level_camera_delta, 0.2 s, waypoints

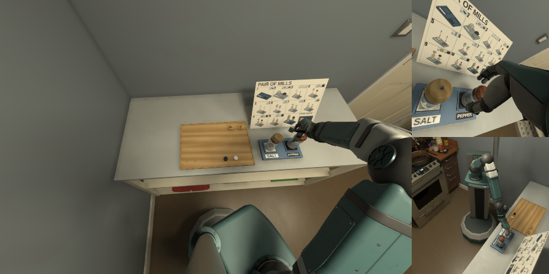R 461 688 385, 0 100 1, 47 -1 88, 64, tips 15 7 124, 24 86 126, 7 87 125. Base. Head 62 62. Camera 885, 0 88 47, 100 0 0

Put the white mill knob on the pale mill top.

R446497488499492500499t500499500i500500500m500500500 B500500500
